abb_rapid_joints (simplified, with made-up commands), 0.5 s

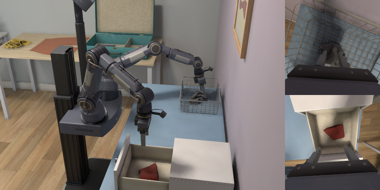R joints 5 20 -30 84 -8 68 -31, 427 -467 1007, 0 0 -100, 1 -100 1, 77. L joints 13 63 -6 43 -17 55 6, 695 390 847, 24 7 -97, 28 -96 0, 38. Torso joints 501. Base. Camera 649 -1666 1892, -17 87 -47, 98 18 -1
T_ROB_R: MoveAbsJ [4.7,19.7,-30.4,83.8,-7.5,67.7,-31.2], v10, fine, tool0;
T_ROB_R: g_MoveTo 76.6;
T_ROB_L: MoveAbsJ [13.3,62.8,-5.6,42.8,-16.7,55.4,6.2], v10, fine, tool0;
T_ROB_L: g_MoveTo 38.2;
Set_torso [501.0];
Set_base [0.0,0.0,0.0];

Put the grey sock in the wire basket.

T_ROB_L: MoveAbsJ [9.1,46.7,-6.4,54.5,-17.0,60.3,7.2], v300, fine, tool0;
T_ROB_L: g_MoveTo 52.3;
Set_base [0.1,0.0,0.0];
